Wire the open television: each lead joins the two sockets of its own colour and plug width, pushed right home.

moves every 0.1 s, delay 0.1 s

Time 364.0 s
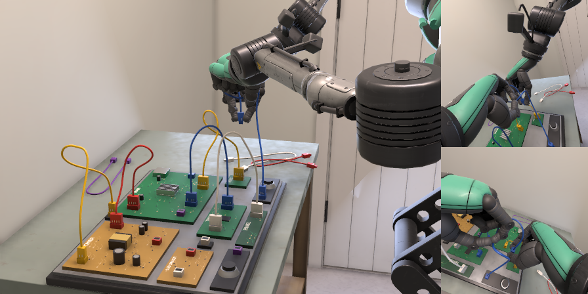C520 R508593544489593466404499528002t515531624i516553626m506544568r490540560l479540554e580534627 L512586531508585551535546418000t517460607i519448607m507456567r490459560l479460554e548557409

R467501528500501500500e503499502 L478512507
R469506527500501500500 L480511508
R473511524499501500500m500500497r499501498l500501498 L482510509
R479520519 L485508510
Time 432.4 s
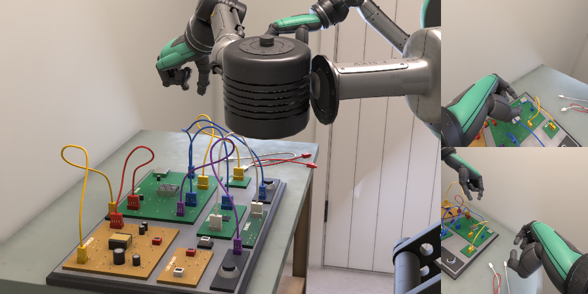C520 R533580590468592479406470513004t517533606i518561608m507543574r490540566l479539560e637595585 L492580541518588544584510447009t515471625i515436626m507457575r490460566l478461559e514551421

R514502542500523493500 L512501560503505501500
R513506539501523493500 L513503558503504501500e505501553
R510514531500523493500 L516510553503504501500e508502547
R507523522499523494500 L519518545503505501500
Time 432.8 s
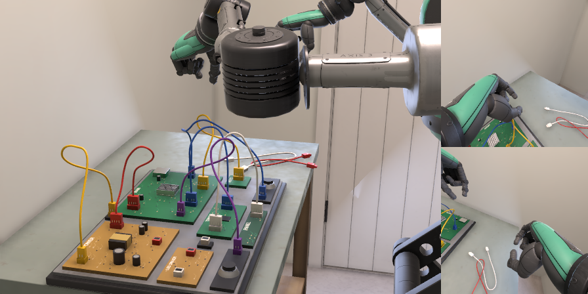C520 R538583606471595489413479544004t517533606i518561608m507543574r490540566l479539560e639593586 L498582566520586546580513441009t515471625i515436626m507457575r490460566l479461559e515552444

R504534513499523494500 L523529535503505501500
R501541505498523494500 L528539526503504501500
R500546500497523495500 L531546520503504501500
R500547498497522495500 L533549517502504501500e511526514
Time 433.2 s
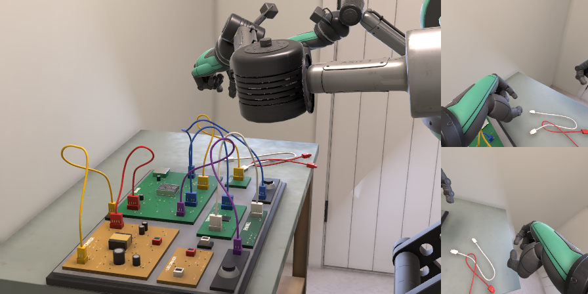C520 R539600610477597494432488572004t517533606i518561608m507543574r490540566l479539560e642596581 L510597579523585548575516436009t515471625i515436626m507457575r490460566l479461559e520561454

R500547499497522495500 L534549517502504500500e513526514
R500547500496523496500 L535549517503505500500e516528515
R500544500496522497500 L532546515502505500500
R500538499496519497500 L528540513502504500500
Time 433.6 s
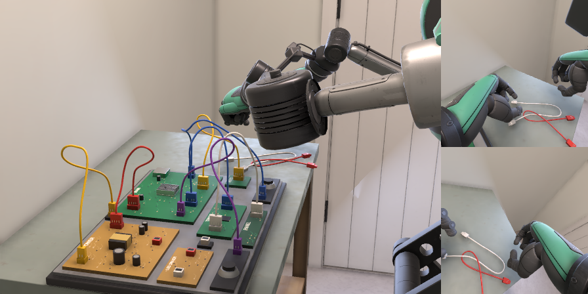C520 R539620610481598496459496591004t517533606i518561608m507543574r490540566l479539560e640601577 L524617586526584548570518431009t515471625i515436626m507457575r490460566l479461559e526572461

R500529499497514497500 L521531510502503500500
R500519500498509498500 L514520507
R500510500500505499500 L508511503
L503504501
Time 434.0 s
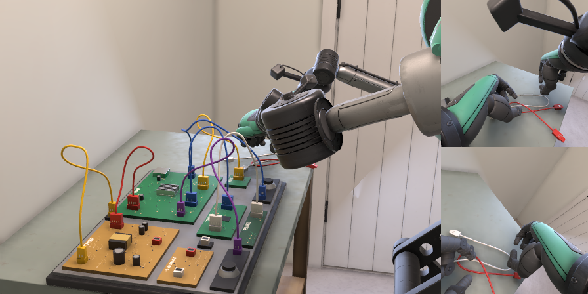C520 R539629610483598496473500596004t517533606i518561608m507543574r490540566l479539560e637604575 L531627589528583549568519429009t515471625i515436626m507457575r490460566l479461559e531578464

hold
hold
L500500500t500497500i500501500
L500503500t500493500i500506500
L499507501
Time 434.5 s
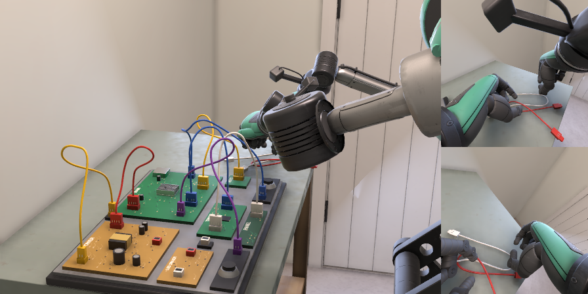C520 R539629610483599496473500596004t517533606i518561608m507543574r490540566l479539560e637604575 L531627590528583549568519430008t515469625i515436626m507457575r490460566l479461559e532579464

L499509501t501493500i501506500
L499509501t500494500i501506500
L499508501t500494500i501506500
L500506500t500495499i501506499
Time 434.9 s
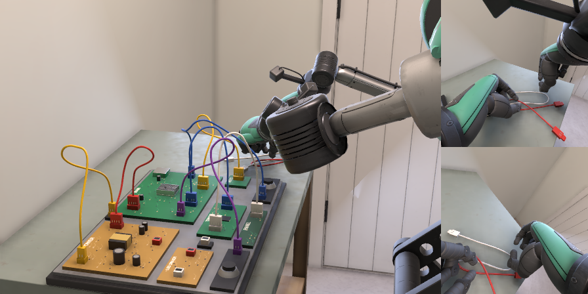C520 R539629610483599496473500596004t517533606i518561608m507543574r490540566l479539560e637604575 L531631590528583549568519430000t515461625i516444626m507457575r490460566l479461559e533580465

L500506500t500495498m500500499r500500499
L500505500t501490497i501509497m500500498r500500498l500500499
L500503500t501490497m500500497r500500497l501500497
R500500500 Lt501495499i501504499m500500497r500500497
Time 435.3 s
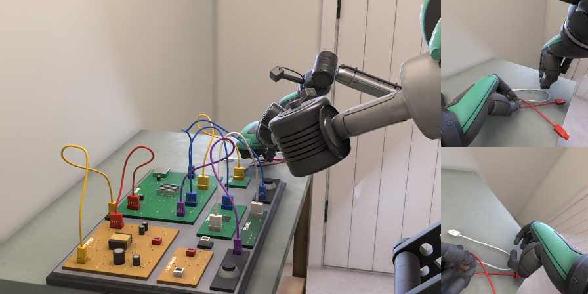C520 R539629610483599496473500596004t517533606i518561608m507543574r490540566l479539560e637604575 L531633590528583549568519430000t515458624i516447626m507457573r490460565l478461559e534581466

Lm500500497r500500497
Li501505498m500500497r500500497l500499498
Li500504498m500500497r500499498
L500502500
L500504500t500496498
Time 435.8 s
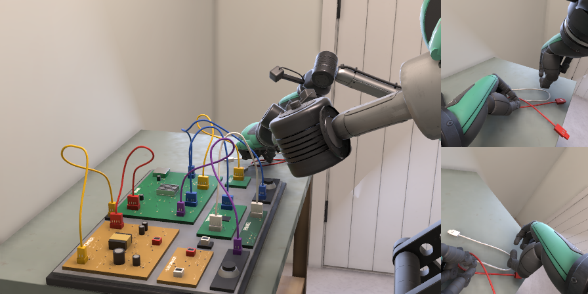C520 R539629610483599496473500596004t517533606i518561608m507543574r490540566l479539560e637604575 L531634590528583549568519430000t515458625i516447625m507457569r490460561l479460555e534581466

L501505500i501504499
L500506499t500493497i501507498e504507500
L500500500t501487495i502513495r499499499l500500499e500500500
Lt501483494i503518493m500499498r499499498l500499498
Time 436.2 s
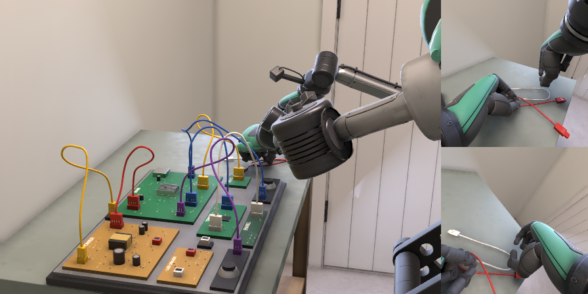C520 R539629610483599496473499596004t517533606i518561608m507543574r490540566l479539560e637604575 L531635590528582550568519430000t516456623i516446626m507457568r491459561l479460555e535582466

Lm500500497r500500497
L500500500t502484494m500500497r500499497l500499498
Lm500500497l500499498
Li503518492m500499498r500499498
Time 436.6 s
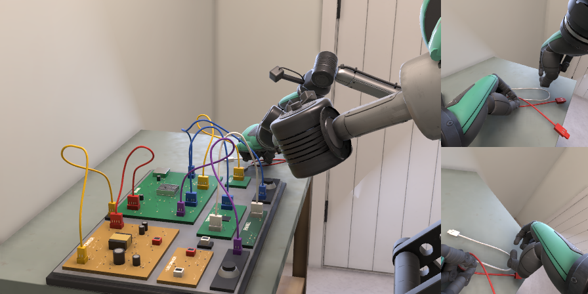C520 R539629610483599496473500596004t517533606i518561608m507543574r490540566l479539560e637604575 L531634590528583549568519430000t514456624i516447626m507456565r490458558l478459553e535581466

Lm500499498r500499498l500500499
hold
L501499497
L502498496t502484493
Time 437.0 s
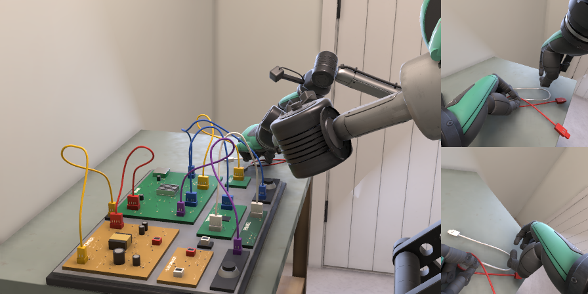C520 R539629610483599496473500596004t517533606i518561608m507543574r490540566l479539560e637604575 L531634590528583549568519430000t515456624i521448626m507455563r490457556l478458551e534582465

L502500497
L501502499
L500503500
L500503500
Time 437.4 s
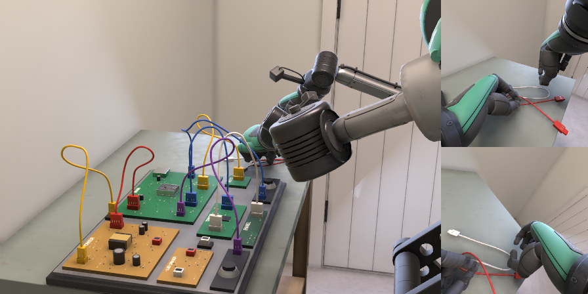C520 R539629610483599496473500596004t517533606i518561608m507543574r490540566l479539560e637604575 L531635589528583549568519430000t515456624i521448626m507455563r490457556l478458551e534582465

hold
hold
R500501500
R499505499500501500500
R499510498500502500500
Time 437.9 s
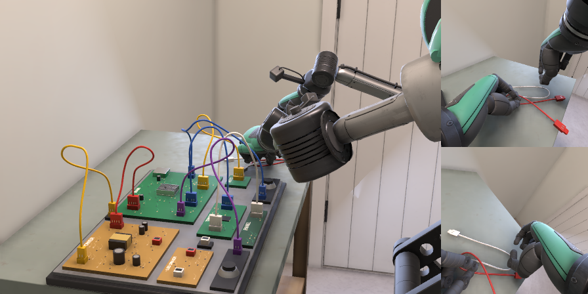C520 R539629610483599496473499596004t517533606i518561608m507543574r490540566l479539560e637604574 L531635589528582549568519430000t515455623i521448626m507455563r490457556l478458551e534583465

R499515498500503500500
R499518498500503500500
R499516498
R500513500
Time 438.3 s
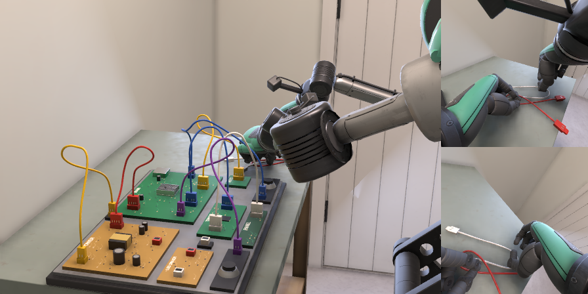C520 R539636609483599497477499597004t517533606i518561608m507543574r490540566l479539560e636606572 L531635589528582549568519430000t515455623i521448626m507455563r490457556l478458551e534583465

R500510500
R500506500
R500503500
hold
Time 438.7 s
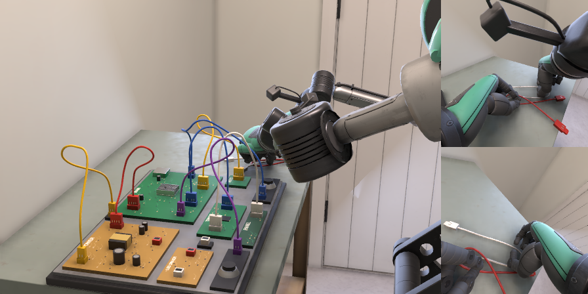C520 R539639609483598497477499597004t517533606i518561608m507543574r490540566l479539560e637606571 L531635589528582549568519430000t515455623i521448626m507455563r490457556l478458551e535583465

hold
Rt500505501i500495500 Lt501486494i498516493
Lt501487495i498515494
Ri500495500 Li499515494
Ri501495500 Lt502488496i503515494
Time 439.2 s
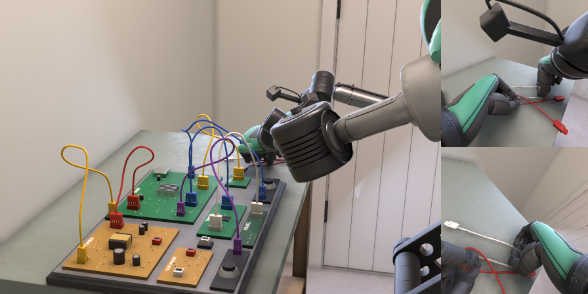C520 R539639609483598497477499597000t518537606i519556608m507543574r490540566l479539560e637606571 L532635589528582549568519430000t514455623i516446626m507455563r490457556l478458551e535583465

Rt500501500i501495500 Li503515494
Rt500501500i501495500
R500502501t500502500i500495499
Rt500503500i500495499 Lt502489495
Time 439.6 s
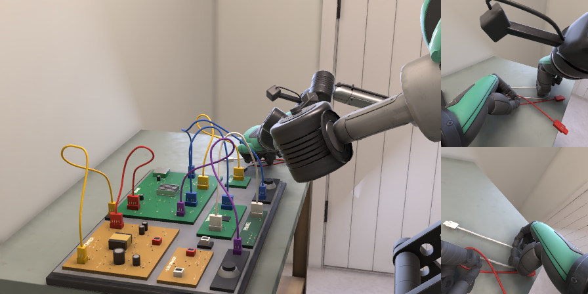C520 R539639609483598497477499597000t518538606i519552608m507543574r490540566l479539560e637606571 L532635589528582549568519430000t515455624i518446626m507455563r490457556l478458551e535583465

Rt500504500
Rt500502499i500497498r500500499
Rt500505497i501494496m500500497r500500497l500501498
Rt501508496i502492495l501500497 Li501514494
Rm500500497r500500497l501501497
Rm500500497r500500497l501501497 L500502500t501489496
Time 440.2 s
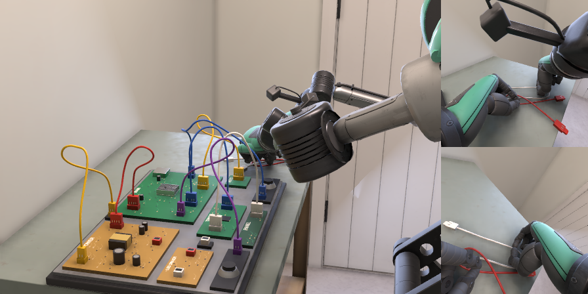C520 R539639609483598497477499597000t518538606i519551608m507543572r490540564l479539558e637606571 L532635589528582549568519430000t515455623i518446626m507455563r490457556l478458551e535583465

R500503500m500500497r500500497
Rm500500497r500500497l500500498 L499503500
Rm500500497r500500497l500500498 L499503500
Rm500500497l500500498
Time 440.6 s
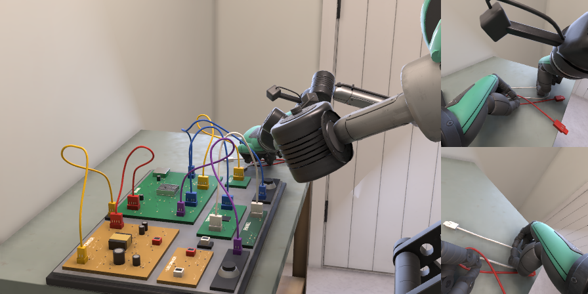C520 R539639609483598497477499597000t518538606i519551608m507543568r490540560l479540554e637606571 L532635589528582550568519430000t515455623i517446626m507455563r490457556l478458551e535583465

R500502500m500500497r500501497l500501498
R499500501m500500497l500501498
R497495501
R495487502m500501498r499501499l500501499
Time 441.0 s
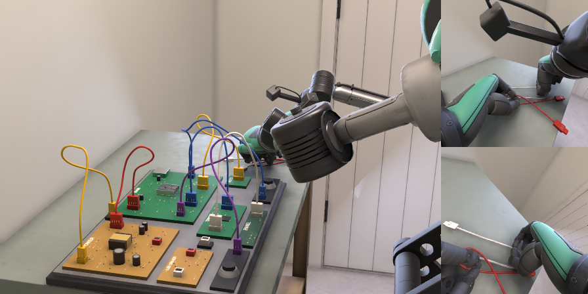C520 R538639609483599497477500597000t518538607i519551609m507543564r490541557l478541552e636607571 L532635589528582550568519430000t515455623i517446626m507455563r490457556l478458551e535583465

R492480504t501507496i502493495l500501499
R488476506t500504498i501495497m500501499r499501499e485496513
R486474507i500496497m500501501r500501500
R486472507m500500502r500501501l501499501
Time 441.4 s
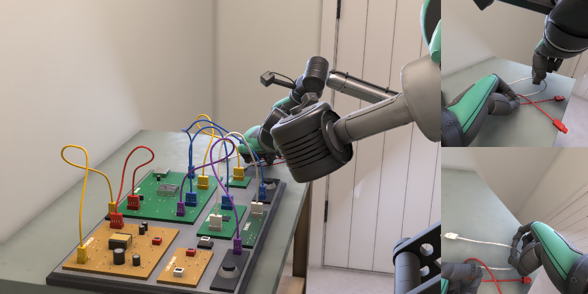C520 R534629611483599497477499597000t518538607i520551608m507545563r490542556l478542551e630605576 L532635589528582549568519430000t515455623i517446626m507455563r490457556l478458551e535583465

R486472506499500500500
R485472505r500500502l501499502
R486472504
R487472503m500500501l500500501
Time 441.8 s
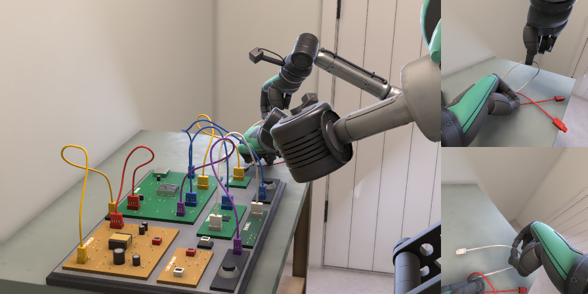C520 R528617613483598496477500597000t518538607i519551608m507544565r490542558l479541553e620603581 L532635589528582549568519430000t515455623i517446626m507455563r490457556l478458551e535583465

R488472503
R489473502
R490474501
R491474500e483489510
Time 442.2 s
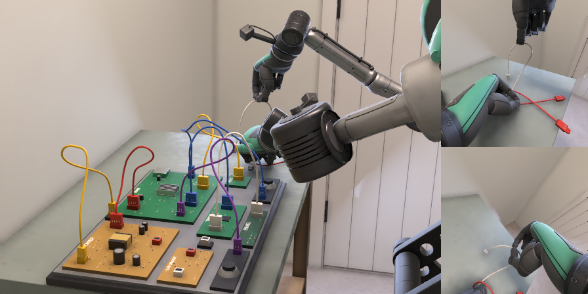C520 R523605614483599496477500597000t518538607i519551608m507544566r490542559l478541553e612600584 L532635589528582549568519430000t515455623i517446626m507455563r490457556l478458551e535583465

R492474500
R494475500
R494476498
R495477497
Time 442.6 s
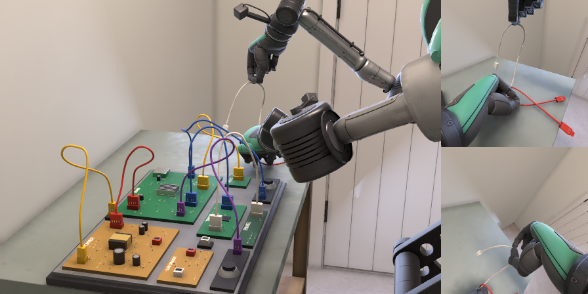C520 R521594613483599496477500597000t518538607i519551608m507544566r490542559l478541553e605596588 L532635589528582549568519430000t515455623i517446626m507455563r490457556l478458551e535583465

R496478497
R497479497
R497483498
R498488499
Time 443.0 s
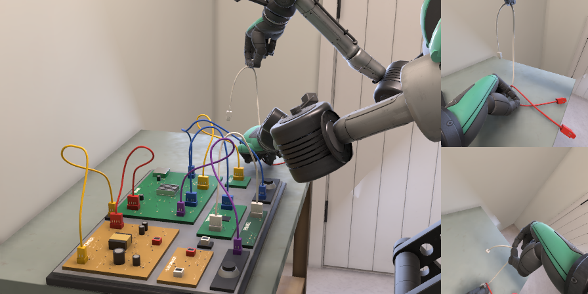C520 R519586612483599496477500597000t518538607i519551608m507544566r490542559l478541553e599592589 L532635589528582550568519430000t515455623i517446626m507455563r490457556l478458551e535583465

R499493500
R499497500
hold
hold
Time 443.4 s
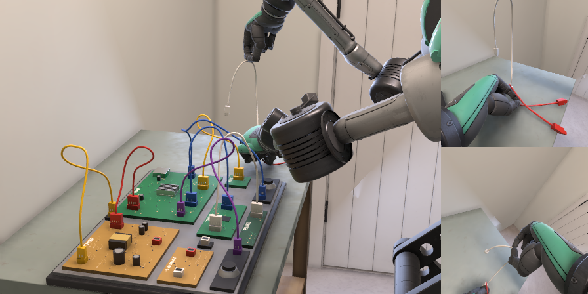C520 R519584612483599496477500597000t518538607i519551608m507544566r490542559l478541553e598592589 L532635589528582549568519430000t515455623i517446626m507455563r490457556l478458551e535583465

hold
hold
hold
hold
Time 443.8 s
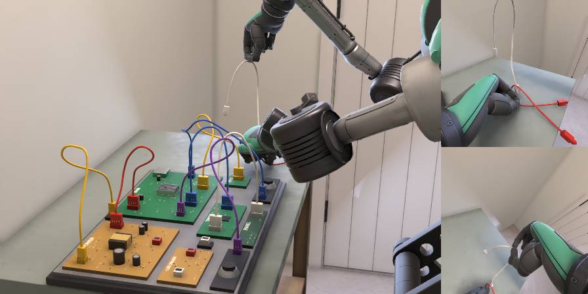C520 R519584612483599496477500597000t518538607i519551608m507544566r490542559l478541553e598592589 L532635589528582549568519430000t515455623i517446626m507455563r490457556l478458551e535583465

R499500501
hold
hold
hold
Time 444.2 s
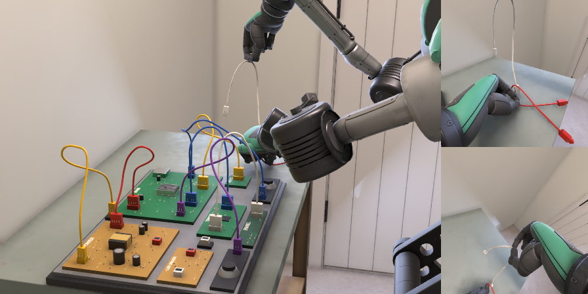C520 R519584612483599496477500597000t518538607i519551608m507544566r490542559l478541553e598591589 L532635589528582549568519430000t515455623i517446626m507455563r490457556l478458551e535583465

R500497503500499500500
R499493506500496500500
R498488510500493500500
R498485512500492500500
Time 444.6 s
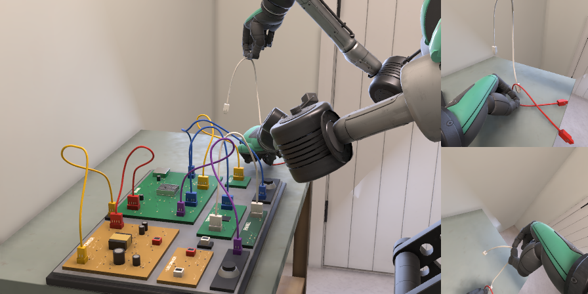C520 R518581614484599495471500596000t518538607i519551608m507544566r490542559l478541553e598590591 L532635589528582550568519430000t515455623i517446626m507455563r490457556l478458551e535583465

R497484514500491501500
R497485513500491500500
R498487511500493500500
R498491508500495500500
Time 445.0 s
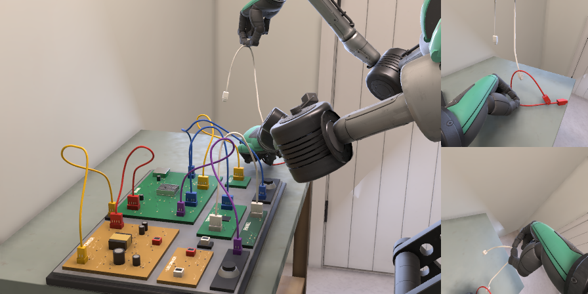C520 R517575619484599493460500592000t518538607i519551608m507544566r490542559l478541553e597586593 L532635589528582549568519430000t515455623i517446626m507455563r490457556l478458551e535583465

R499496504500497500500
hold
R500500500
hold
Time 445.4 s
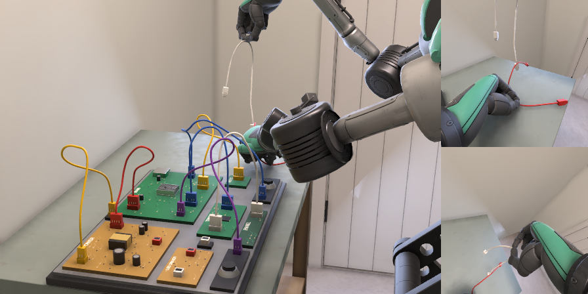C520 R517574620484599493458500591000t518538607i519551608m507544566r490542559l478541553e597585594 L532635589528582549568519430000t515455623i517446626m507455563r490457556l478458551e535583465

hold
hold
hold
hold
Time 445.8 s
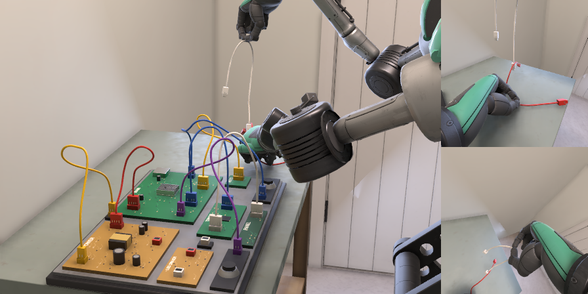C520 R517574620484599493458500591000t518538607i519551608m507544566r490542559l478541553e597585594 L532635589528582549568519430000t515455623i517446626m507455563r490457556l478458551e535583465

hold
hold
hold
hold
